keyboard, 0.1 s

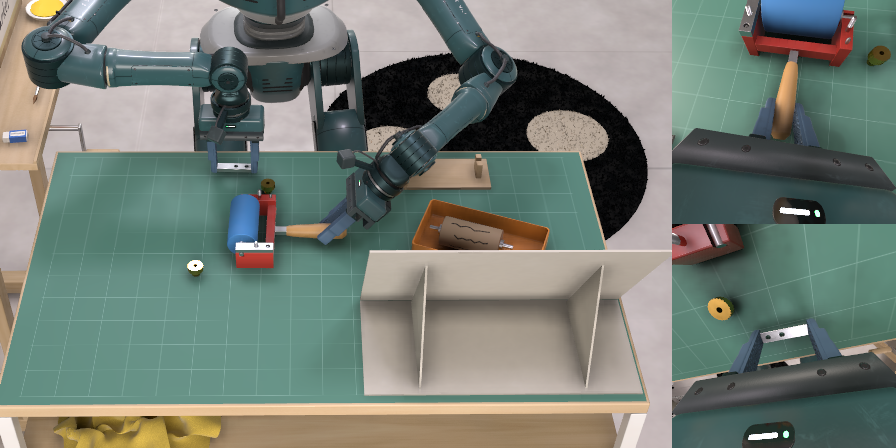R -163 1324 1541, 0 100 -1, -100 0 0, 61. L 4 1325 1373, -68 72 -14, -1 18 98, 25. Base. Camera 1344, 1 69 72, 100 -2 0

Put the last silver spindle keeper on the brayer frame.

R> a1 r17 x10 L> x25
